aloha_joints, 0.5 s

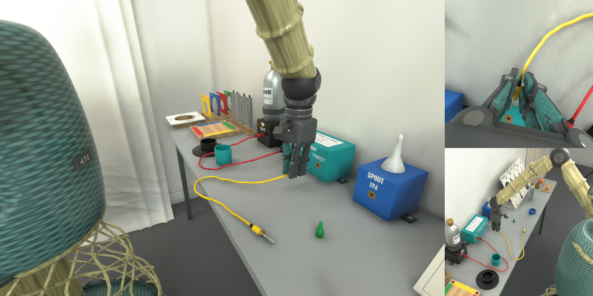R joints 133 -5 34 98 -31 -44 28, 699 103 56, -1 0 -100, -40 92 0, 12. Torso joints 494. Camera 540 -441 365, -6 92 -39, 100 3 -7
[2.329, -0.080, 0.590, 1.716, -0.541, -0.764, 0.482, 0.11, 0.494]

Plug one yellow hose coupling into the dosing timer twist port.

[2.282, -0.095, 0.599, 1.609, -0.526, -0.833, 0.441, 0.00, 0.494]
